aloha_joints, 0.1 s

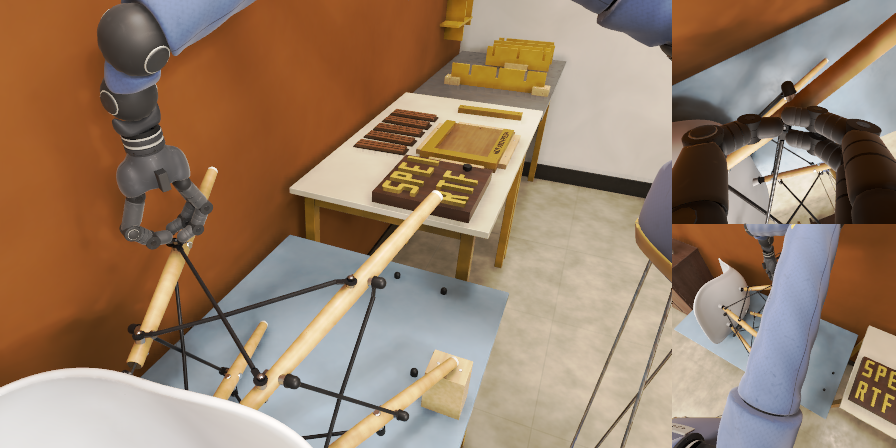R joints 114 20 -138 76 -63 30 -71, 920 -255 399, -6 -9 -99, -83 -55 10, 0, tips 0 -12 158, 15 6 157, -15 13 161. Torso joints 755. Base. Camera 686 528 889, -5 -86 -51, -100 6 0
[1.989, 0.342, -2.411, 1.332, -1.101, 0.526, -1.239, 0.00, 0.000, -0.012, 0.158, 0.015, 0.006, 0.157, -0.015, 0.013, 0.161, 0.755, 0.000, 0.000, 0.000]

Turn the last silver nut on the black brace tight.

[1.941, 0.374, -2.323, 1.285, -1.195, 0.528, -0.819, 0.00, 0.000, -0.007, 0.154, 0.015, 0.005, 0.157, -0.015, 0.005, 0.157, 0.757, 0.000, 0.000, 0.000]
